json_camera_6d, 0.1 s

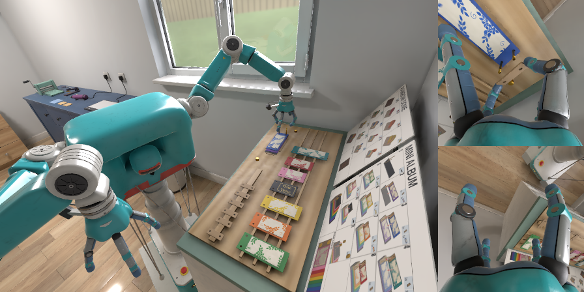R -205 216 452, 12 82 56, 79 -41 45, 126, tips 0 -73 123, 72 0 123, 0 72 123, -72 0 123. L 336 -118 1055, 13 82 56, -83 -22 51, 55, tips 0 36 123, 93 0 111, 0 -32 123, -90 0 113. Base. Camera 611, -13 -82 -56
{"right": {"position": [-0.205, 0.216, 0.452], "rotation": [-0.597, -0.389, 0.701, 0.794, -0.413, 0.446], "gripper": 0.126, "thumb": [0.000, -0.073, 0.123], "index": [0.072, 0.000, 0.123], "middle": [0.000, 0.072, 0.123], "ring": [-0.072, 0.000, 0.123]}, "left": {"position": [0.336, -0.118, 1.055], "rotation": [-0.546, 0.527, -0.651, -0.828, -0.223, 0.514], "gripper": 0.055, "thumb": [0.000, 0.036, 0.123], "index": [0.093, 0.000, 0.111], "middle": [0.000, -0.032, 0.123], "ring": [-0.090, 0.000, 0.113]}, "base": [0.000, 0.000, 0.000]}

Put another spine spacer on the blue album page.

{"right": {"position": [-0.205, 0.216, 0.452], "rotation": [-0.597, -0.389, 0.701, 0.794, -0.413, 0.446], "gripper": 0.126, "thumb": [0.000, -0.073, 0.123], "index": [0.072, 0.000, 0.123], "middle": [0.000, 0.072, 0.123], "ring": [-0.072, 0.000, 0.123]}, "left": {"position": [0.335, -0.117, 1.054], "rotation": [-0.546, 0.527, -0.651, -0.828, -0.223, 0.514], "gripper": 0.040, "thumb": [0.000, 0.035, 0.123], "index": [0.093, 0.000, 0.112], "middle": [0.000, -0.028, 0.122], "ring": [-0.090, 0.000, 0.113]}, "base": [0.000, 0.000, 0.000]}
